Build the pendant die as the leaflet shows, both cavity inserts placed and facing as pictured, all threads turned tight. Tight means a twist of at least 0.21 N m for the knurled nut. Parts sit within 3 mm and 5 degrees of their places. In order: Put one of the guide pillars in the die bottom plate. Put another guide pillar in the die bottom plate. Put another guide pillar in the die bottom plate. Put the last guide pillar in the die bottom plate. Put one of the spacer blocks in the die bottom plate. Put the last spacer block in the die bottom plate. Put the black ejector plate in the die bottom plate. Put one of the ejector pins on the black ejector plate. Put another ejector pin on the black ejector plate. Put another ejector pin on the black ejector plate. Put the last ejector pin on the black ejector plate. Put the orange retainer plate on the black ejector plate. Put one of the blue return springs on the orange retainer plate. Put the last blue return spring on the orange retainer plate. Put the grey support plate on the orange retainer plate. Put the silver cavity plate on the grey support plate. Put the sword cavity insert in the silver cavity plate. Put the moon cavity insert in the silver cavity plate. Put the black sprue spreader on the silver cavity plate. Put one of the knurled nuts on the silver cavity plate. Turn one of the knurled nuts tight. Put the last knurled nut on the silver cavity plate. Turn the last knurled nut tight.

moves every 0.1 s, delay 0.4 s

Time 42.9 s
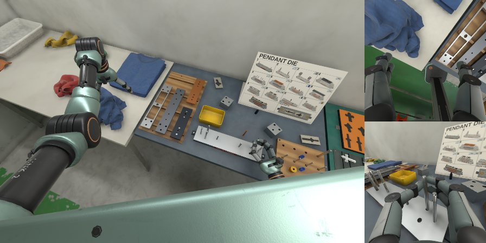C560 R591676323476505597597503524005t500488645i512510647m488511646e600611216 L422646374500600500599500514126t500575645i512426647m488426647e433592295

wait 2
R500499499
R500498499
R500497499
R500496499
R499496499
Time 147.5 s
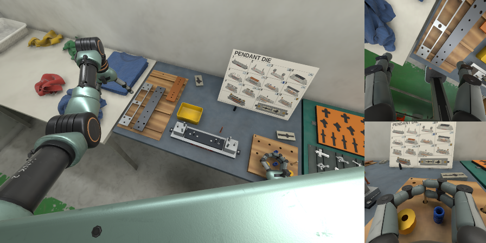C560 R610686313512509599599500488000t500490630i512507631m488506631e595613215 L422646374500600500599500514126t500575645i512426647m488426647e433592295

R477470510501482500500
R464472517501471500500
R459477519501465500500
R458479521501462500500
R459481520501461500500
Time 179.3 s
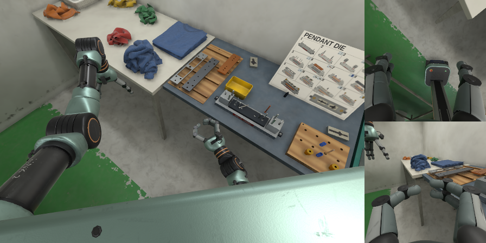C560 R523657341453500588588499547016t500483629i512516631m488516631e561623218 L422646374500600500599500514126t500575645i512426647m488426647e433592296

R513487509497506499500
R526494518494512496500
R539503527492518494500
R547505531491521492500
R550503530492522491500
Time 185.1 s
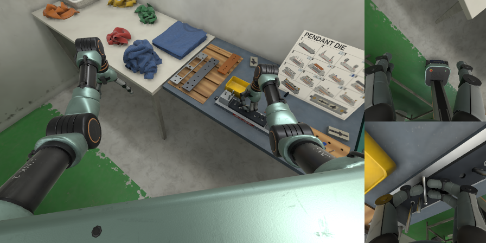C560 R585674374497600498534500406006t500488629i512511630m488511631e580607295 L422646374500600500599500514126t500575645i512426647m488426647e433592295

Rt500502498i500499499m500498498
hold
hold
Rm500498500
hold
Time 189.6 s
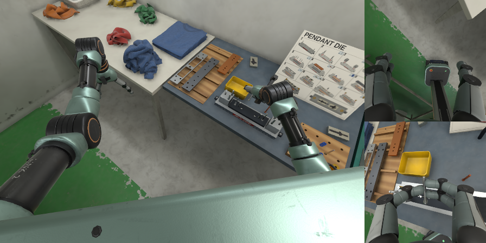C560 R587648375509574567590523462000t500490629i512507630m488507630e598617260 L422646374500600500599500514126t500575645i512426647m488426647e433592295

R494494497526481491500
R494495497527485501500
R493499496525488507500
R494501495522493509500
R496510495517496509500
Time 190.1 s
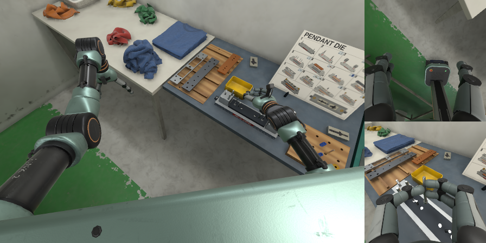C560 R584643374492540591599495511000t500490629i512507630m488507630e608612244 L422646374500600500599500514126t500575645i512426647m488426647e433592295

R498530497509498505500
R498544499
R498542499
R499530499
R499516499500500500500
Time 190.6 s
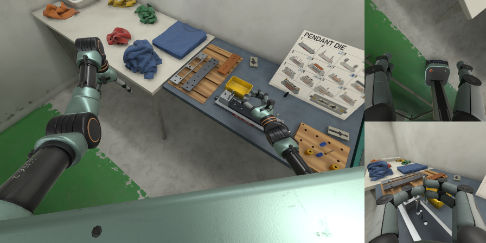C560 R581646372475501597597500525000t500490629i512507630m488507630e602616241 L422646374500600500599500514126t500575645i512426647m488426647e433592295

R500504499
R500500499
R500500499
hold
hold
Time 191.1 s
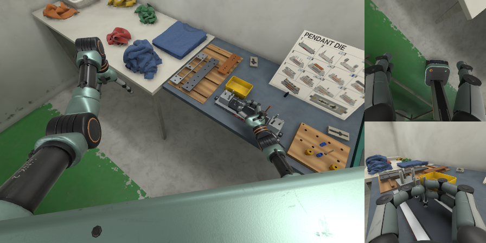C560 R581662372475500597597500525000t500490629i512507630m488507630e591621247 L422646374500600500599500514126t500575645i512426647m488426647e433592295

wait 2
R499500499
R499501499499500499500
R499501499
R500501499
R500501499
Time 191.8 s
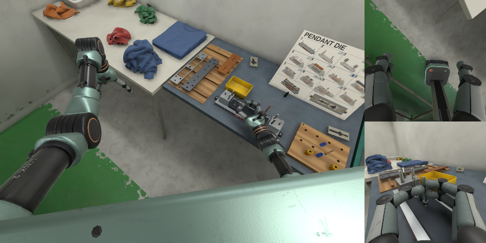C560 R581663372475500597597500525000t500490629i512507630m488507630e591622247 L422646374500600500599500514126t500575645i512426647m488426647e433592295

hold
R500500499
hold
hold
hold
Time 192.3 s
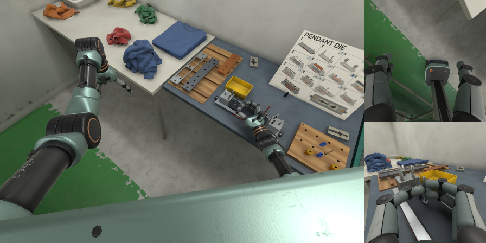C560 R581664372475501597597499525000t500490629i512507630m488507630e591622248 L422646374500600500599500514126t500575645i512426647m488426647e433592295

R499500498
hold
R499500499
R500500499
R500500499
R500500499
R499500499
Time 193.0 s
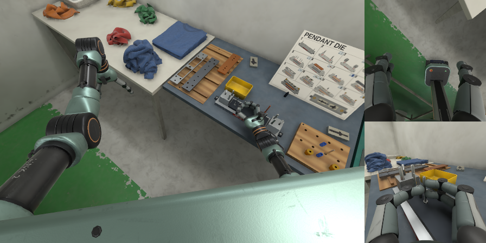C560 R581665372475501597597499525000t500490629i512507630m488507630e590622248 L422646374500600500599500514126t500575645i512426647m488426647e433592295

hold
hold
Rt500502500i500498499
Rt500501500i500499500m500499500
Rt500499500i500501500m500501500
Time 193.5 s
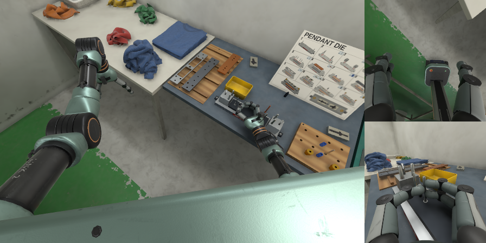C560 R581666372475501597597499525000t500490629i512507630m488507630e590622248 L422646374500600500599500514126t500575645i512426647m488426647e433592295

Rt500498500i500502500m500502500
Rt500496500i500504500m500504500
Rt500494500i500507500m500508500
Ri500507500
hold
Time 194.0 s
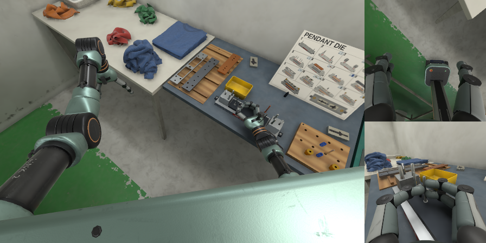C560 R581666372475501597597499525001t500490629i512508630m488508630e590622248 L422646374500600500599500514126t500575645i512426647m488426647e433592295

hold
hold
hold
hold
R500486499
R501471499
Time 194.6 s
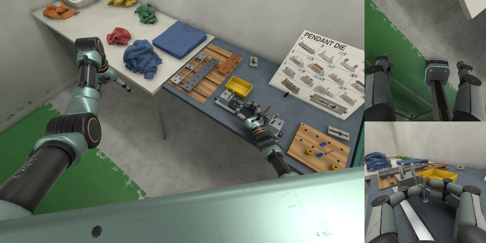C560 R580666372475501597597499525015t500483629i512516630m488516630e590622248 L422646374500600500599500514126t500575645i512426647m488426647e433592295

R505458496
R510453491
R522464482500502500500
R534479473500504500500
R543492467501506500500
R546500465501507500500
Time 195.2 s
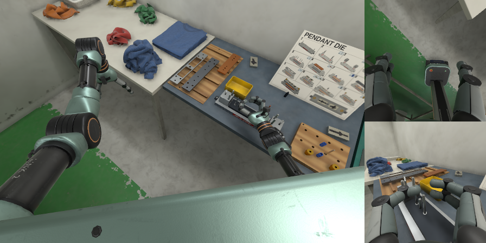C560 R582652371475501597597499525015t500483629i512516630m488516630e596619243 L422646374500600500599500514126t500575645i512426647m488426647e433592295

R548504464500508500500
R549505464500508500500
R548505464501509500500
R548505465501510500500
R548505464500510500500
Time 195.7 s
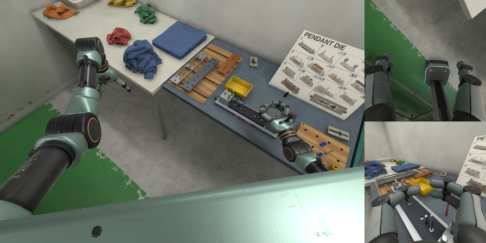C560 R602646356483502599599500517015t500483629i512516630m488516630e616604232 L422646374500600500599500514126t500575645i512426647m488426647e433592295

R546504465500509500500
R547504465500509500500
R548504465500509500500
R546504465500508500500
R547504464500508500500
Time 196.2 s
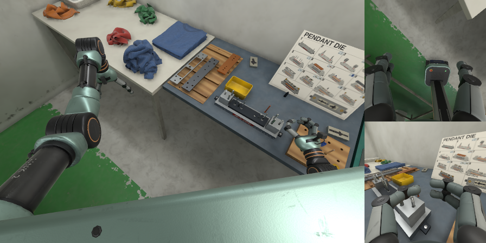C560 R628649338499503600600500501015t500483629i512516630m488516630e626588227 L422646374500600500599500514126t500575645i512426647m488426647e433592295

R546506465500507500500
R544508467500506500500
R532514476501504500500
R517517486501502500500
R506512493
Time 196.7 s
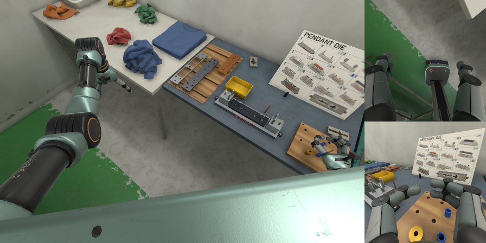C560 R655652319513504599599500487015t500483629i512516630m488516630e630581224 L422646374500600500599500514126t500575645i512426647m488426647e433592295

R501504498
hold
hold
R501510500
R501521501499501499500
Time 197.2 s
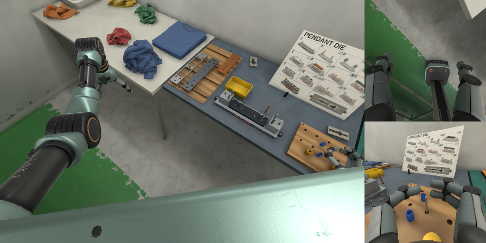C560 R667659310517504598598500483015t500483629i512516630m488516630e624590223 L422646374500600500599500514126t500575645i512426647m488426647e433592295

R500523500
R499519500
R499510499
hold
hold
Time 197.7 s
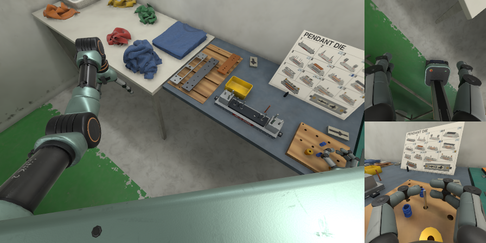C560 R667665311518504598598500482015t500483629i512516630m488516630e621596225 L422646374500600500599500514126t500575645i512426647m488426647e433592295

hold
Rt500505500i500496500m500496500
Rm500495500
Rt500505500i500496500
Rt500504500i500495500m500495500
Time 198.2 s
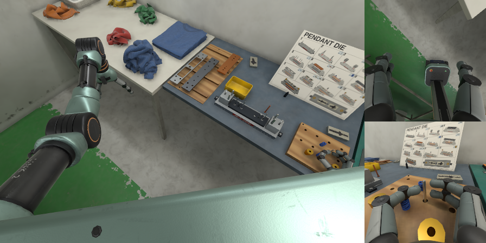C560 R667669311518505598598499482015t500483629i512516630m488516630e617602229 L422646374500600500599500514126t500575645i512426647m488426647e433592295

Rm500495500
Rt500503500i500495500m500495500
Rt500503500i500495500m500495500
Rt500501500i500495500m500499500
Rt500501499i500500499m500499499
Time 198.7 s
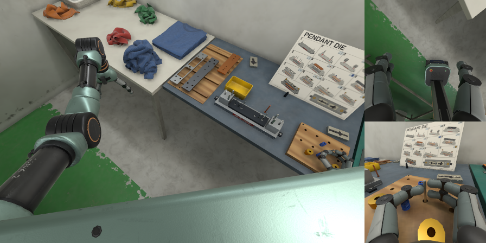C560 R667669311519505598598499482004t500489629i512511630m488510631e617602229 L422646374500600500599500514126t500575645i512426647m488426647e433592295

Rt500503497i500499498m500497498
Rt500505496i500497497m500496497
Rt500505496
Rt500506496i500496498m500495497
hold
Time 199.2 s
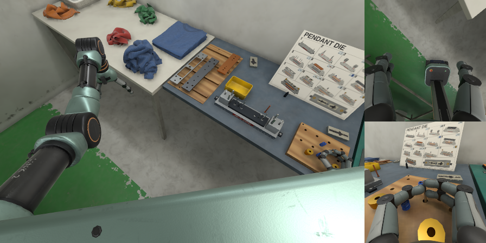C560 R667669311518505598598499482000t500490630i512508631m488507631e617602229 L422646374500600500599500514126t500575645i512426647m488426647e433592295

hold
R500489499
R499479500
R494470501501502500500
R488465503501503500500
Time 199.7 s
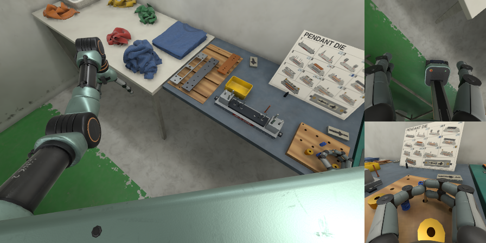C560 R667669311518505598598499482000t500490629i512508630m488508631e617602229 L422646374500600500599500514126t500575645i512426647m488426647e433592295

R479466506500505500500
R470468510501508500500
R461472515501511500500
R453473521501514500500
R450479526501516500500
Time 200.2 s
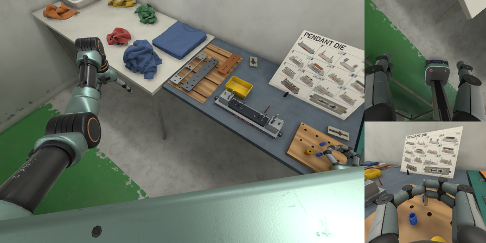C560 R664656312522504597598500478000t500490629i512508630m488507631e625588222 L422646374500600500599500514126t500575645i512426647m488426647e433592296

R450484530501517499500
R451489533501516499500
R451493536501514499500
R452495538501514499500
R454497538501514499500
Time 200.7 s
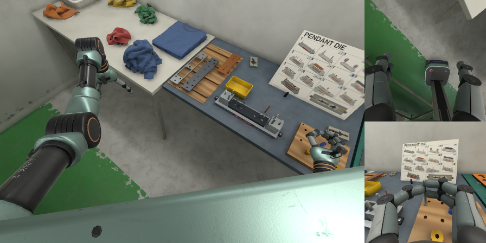C560 R642643323545504589589500455000t500490629i512508630m488507631e631577223 L422646374500600500599500514126t500575645i512426647m488426647e433592295

R455499538500516499500
R454499539500518499500
R452502540500519499500
R454506539500519500500
R463516529501517500500
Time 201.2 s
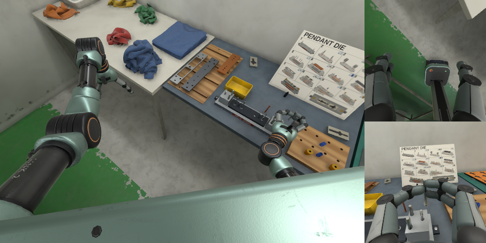C560 R618641343569501572572500431000t500490629i512508630m488507631e597615223 L422646374500600500599500514126t500575645i512426647m488426647e433592295

R480531514501512500500
R495539501500507500500
R504537495500504501500
R505526495
R503513498
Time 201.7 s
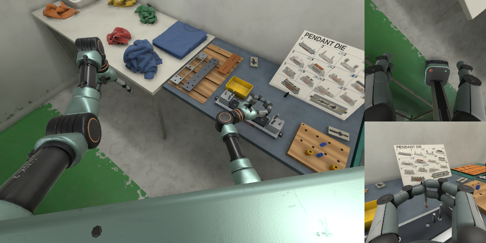C560 R596646361589500545545500411000t500491629i512508630m488507631e557627255 L422646374500600500599500514126t500575645i512426647m488426647e434592295

R500503499
R499500499
R500500499
hold
hold
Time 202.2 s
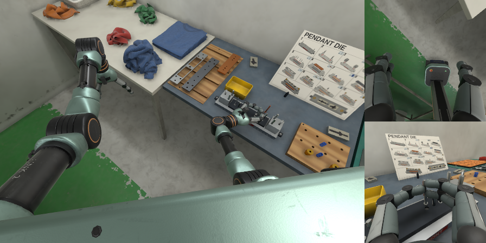C560 R596660360592500540540500408000t500491629i512508630m488508631e554625266 L422646374500600500599500514126t500575645i512426647m488426647e433592295

hold
R499499498
R499500497500500499500
R499500497
R499501498
R500501499
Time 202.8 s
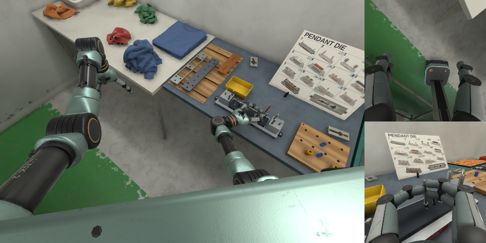C560 R596661360592500540540500408000t500491629i512508630m488508631e554625266 L422646374500600500599500514126t500575645i512426647m488426647e433592295

hold
R500500499
R500501499
R500501499
R500501499
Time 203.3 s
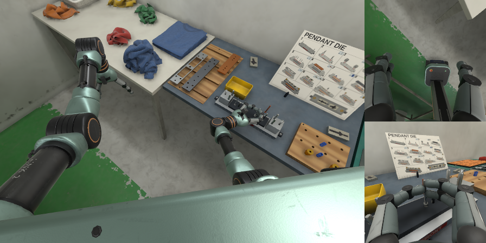C560 R596662359592500540540500408000t500491629i512508630m488508631e554625266 L422646374500600500599500514126t500575645i512426647m488426647e433592295

hold
hold
hold
hold
R501500498
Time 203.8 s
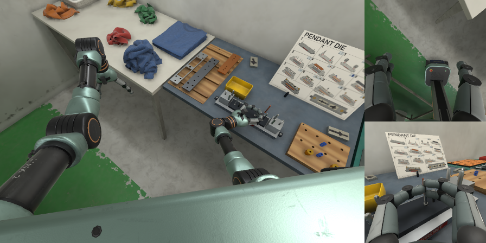C560 R596663360592499540540500408000t500491629i512508630m488508631e554625267 L422646374500600500599500514126t500575645i512426647m488426647e433592295

hold
R501501499
R500501499
R500500499
R500500499
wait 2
R500499499t500505497
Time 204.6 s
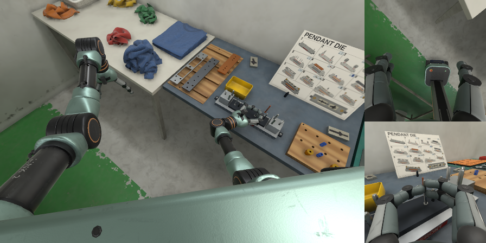C560 R596663359592500540540500408000t500491629i512508631m488508631e554624267 L422646374500600500599500514126t500575645i512426647m488426647e433592295

Rt500502499i500498499m500497499
Rt500499500i500501500m500501500
Rt500498500i500502500m500502500
Rt500497500i500503500m500504500
Rt500493500i500508500m500508500
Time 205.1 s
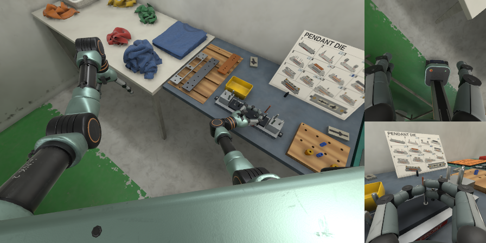C560 R596664359592500540540500408000t500491629i512508631m488508631e554624267 L422646374500600500599500514126t500575645i512426647m488426647e433592295

hold
hold
hold
hold
hold
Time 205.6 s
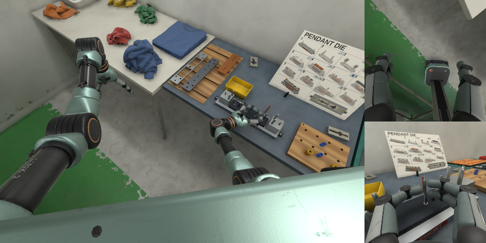C560 R596664359592500540540500408010t500486629i512512630m488513631e554624267 L422646374500600500599500514126t500575645i512426647m488426647e433592295

hold
R500487499
R500474499
R500466499
R500466499
R500478499
R501492499
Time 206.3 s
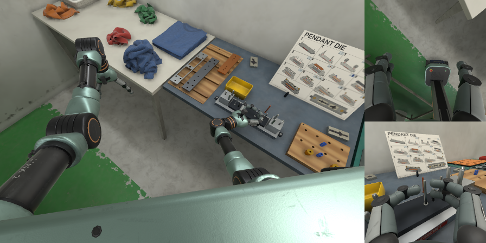C560 R596662359592500540540500408016t500483629i512516631m488516631e554625266 L422646374500600500599500514126t500575645i512426647m488426647e433592295

hold
hold
hold
Rt500493507i500506506m500507506
Rt500477516i500524516m500524515
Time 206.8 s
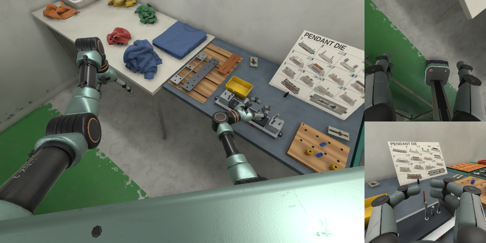C560 R596649360592500540540500408016t500483629i512516631m488516631e554626261 L422646374500600500599500514126t500575645i512426647m488426647e433592295

Rt500458517i500539517m500540516
R500499499t500453510i500546510m500546510
Rt500465501
Rt500480497i500519498m500518499
Ri500510498m500510498
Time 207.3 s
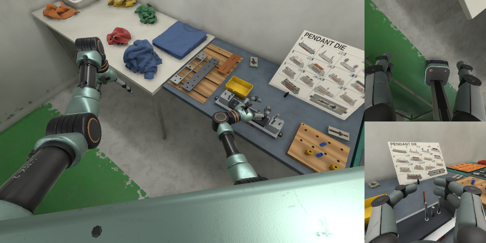C560 R596649359592500540540500408043t500470641i512529642m488530642e555626261 L422646374500600500599500514126t500575645i512426647m488426647e433592295

hold
Rt500499500
R500497499 L500497499
R500490499e499491502 L500490499e500489501
R500482499e499482503 L500482498e500481501
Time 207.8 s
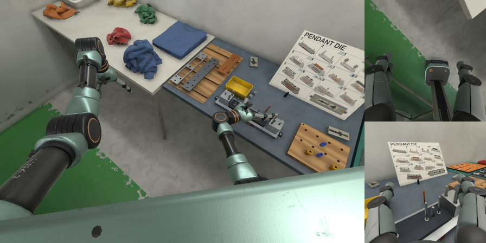C560 R596649359592500540540500408126t500426645i512572647m488572647e554626260 L422646374500600500599500514126t500575645i512426647m488426647e433592295

R500476498e500477502 L500475498e500476501
R500473498e500478501 L500473498e500476502
R500474499e500479501 L500474498e500476502
R500477499e500478502 L500477499e500476502
R500482499e500479503 L501481499e500477501
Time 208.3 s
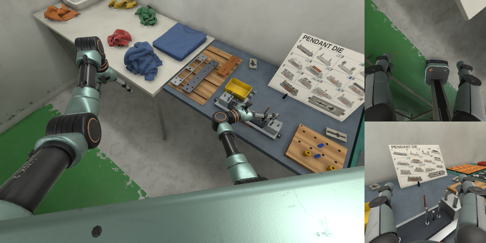C560 R596649359592500540540500408126t500425645i512574647m488574647e554627260 L422646374500600500599500514126t500575645i512426647m488426647e433593295

R500487499e500480505 L501486499e500479501
hold
L500498498
hold
hold
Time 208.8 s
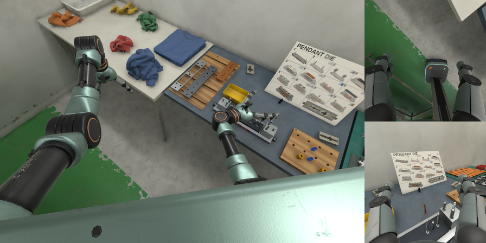C560 R596649359592500540540500408126t500425645i512574647m488574647e554627260 L422645374500600500599500514126t500575645i512426647m488426647e433593295

hold
hold
B505500501
B513500502
R500499501 B522500503
B530500504
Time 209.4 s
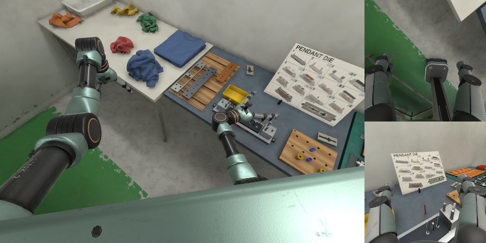C560 R596649359592500540540500408126t500425645i512574647m488574647e554626260 L422646374500600500599500514126t500575645i512426647m488426647e433592295

B537500505
B543500506
B548500507
B553500507
B556499507
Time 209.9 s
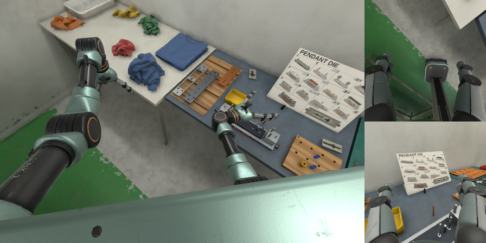C560 R596649360592500540540500408126t500425645i512574647m488574647e555626260 L422646374500600500599500514126t500575645i512426647m488426647e433592294

B560499508
B561500509
B560500509
B560500508
B558500508
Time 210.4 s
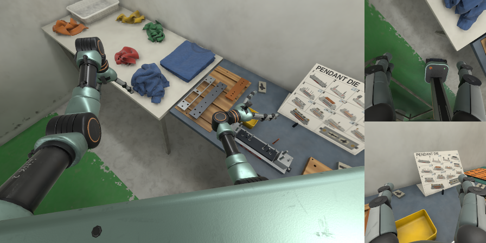C560 R596649360592499540540500408126t500425645i512574647m488574647e555626258 L422646374500600500599500514126t500575645i512426647m488426647e434592293

B555500508
B550500507
B546500506
B538500505
R500498497500500500500 B532500505
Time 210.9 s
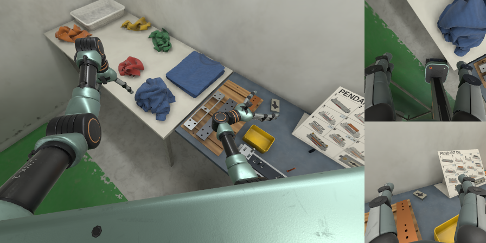C560 R596649359592500540540500408126t500425645i512574647m488574647e555626257 L422646374500600500599500514126t500575645i512426647m488426647e434592292

B524500504
B517500502
B508500501
hold
hold
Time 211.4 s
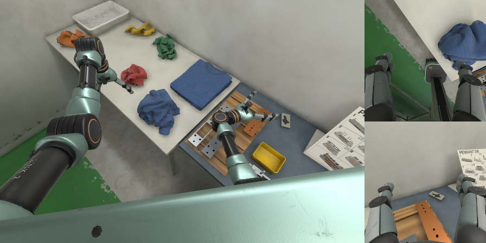C560 R596649359592500540540499408126t500425645i512574647m488574647e555626257 L422646373500600500599500514126t500575645i512426647m488426647e434592292

hold
hold
hold
R501505506495495496500t500505500i500495500m500495500
R502509511489489491500t500512500i500488500m500488500
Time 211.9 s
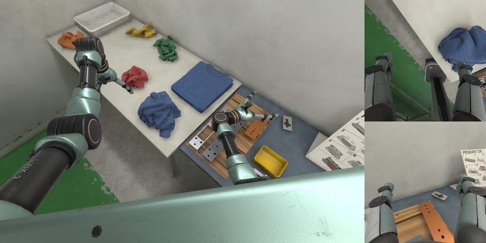C560 R596649359592500540540500408126t500425645i512574647m488574647e554626260 L422646374500600500599500514126t500575645i512426647m488426647e433593295

R503514515483484487500t500512500i500488500
R504518519480481484500t500510500i500489500m500489500
R504520521478479481500t500507500i500489500m500489500
R502520522477478480500t500505500i500489500m500489500
R501518521477478479500t500505500i500489500m500489500
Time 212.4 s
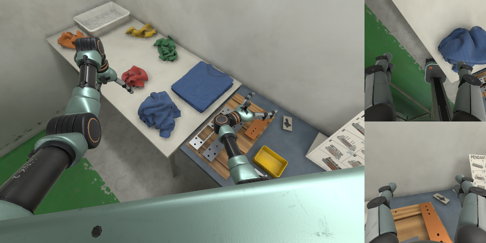C560 R596652363587497550549486414115t500433646i512565647m488565647e556626260 L422646374500600500599500514126t500575645i512426647m488426647e433592294

R502516519479479479500t500506500i500489500m500489500
R502515517479479478500t500507500i500496500m500496500
R503514516479479477500t500508500i500496500m500496500
R505513515479478478500t500509500i500497500m500497500
R507513515478478481500t500499500
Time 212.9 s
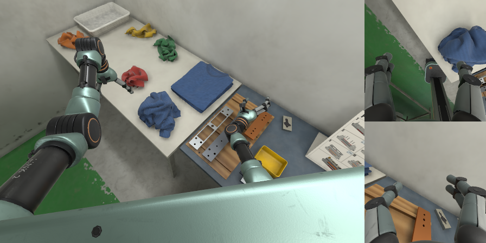C560 R597663376559497580560435453089t500444646i512549647m488550647e566626259 L422646374500600500599500514126t500575645i512426647m488426647e433592295

R512513516476476486500t500502500i500494500m500494500
R513509516476476492500t500502500i500499500m500499500
R507503510484483496500t500505500
R502499503491490499500t500502500i500500499m500500499
R501499499494496500500t500505499i500497499m500496499
